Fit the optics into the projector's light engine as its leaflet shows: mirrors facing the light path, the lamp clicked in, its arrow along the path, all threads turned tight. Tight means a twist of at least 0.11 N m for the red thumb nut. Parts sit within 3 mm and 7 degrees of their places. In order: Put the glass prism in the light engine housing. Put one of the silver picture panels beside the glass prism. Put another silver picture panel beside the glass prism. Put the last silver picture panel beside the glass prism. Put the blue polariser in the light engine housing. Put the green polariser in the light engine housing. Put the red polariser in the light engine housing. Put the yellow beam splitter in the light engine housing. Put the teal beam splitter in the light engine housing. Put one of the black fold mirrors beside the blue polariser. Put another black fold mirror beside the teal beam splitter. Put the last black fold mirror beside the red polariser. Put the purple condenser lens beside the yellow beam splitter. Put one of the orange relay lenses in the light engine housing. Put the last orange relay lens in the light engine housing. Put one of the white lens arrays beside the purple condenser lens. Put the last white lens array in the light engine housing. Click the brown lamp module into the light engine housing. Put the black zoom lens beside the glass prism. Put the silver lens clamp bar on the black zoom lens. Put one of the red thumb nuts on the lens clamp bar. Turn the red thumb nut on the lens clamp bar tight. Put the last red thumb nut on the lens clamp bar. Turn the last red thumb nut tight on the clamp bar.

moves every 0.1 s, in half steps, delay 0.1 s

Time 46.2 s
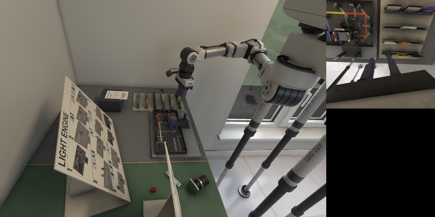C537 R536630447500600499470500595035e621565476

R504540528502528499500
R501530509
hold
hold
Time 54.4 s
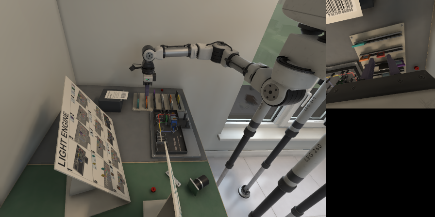C537 R489637461500600500489500599035e578570469

R501530502
R501536502e500514500
R501528502e500508500
R500514500
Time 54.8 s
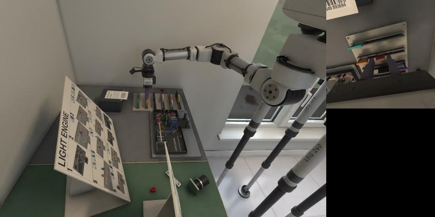C537 R489643461500600500489500599035e578573469

hold
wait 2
R500500500500502500465
hold
hold
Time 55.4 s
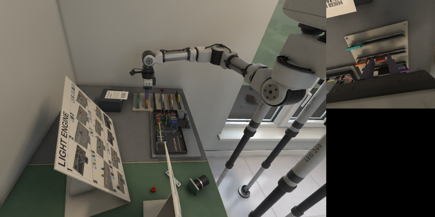C537 R489644461500600500489500599035e578573469

hold
hold
hold
R500488500
R500466500
